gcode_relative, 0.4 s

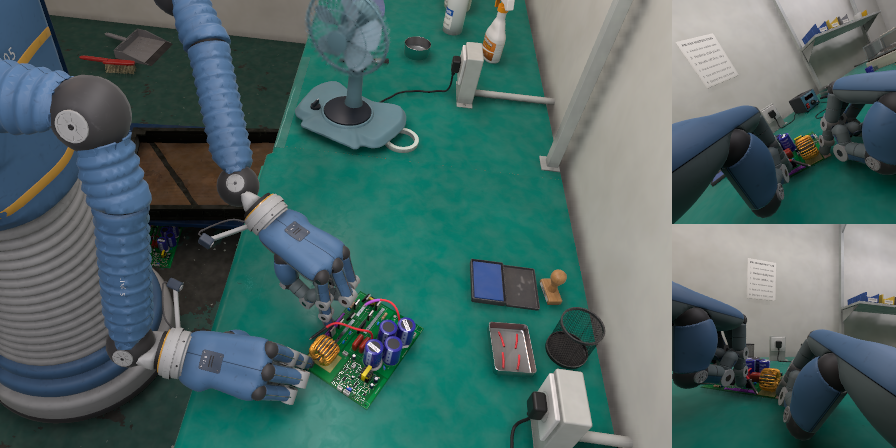R 797 -389 18, 70 32 -64, 71 -43 56, 0, tips 37 70 129, 32 77 198, 11 70 120, -19 64 107. L 832 -287 39, 38 -26 -89, -80 40 -45, 0, tips 36 -69 129, 32 -76 198, 11 -70 120, -19 -65 106. Camera 878 -925 1007, -5 67 -74, 99 12 5

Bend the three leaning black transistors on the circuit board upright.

T1 G91 G1 X0.0 Y-0.1 Z0.0
T1 M100 (index) -0.5 1.2 0.2
T2 G91 G1 X4.7 Y-2.7 Z0.1
T2 M100 (index) -0.3 -1.1 0.5
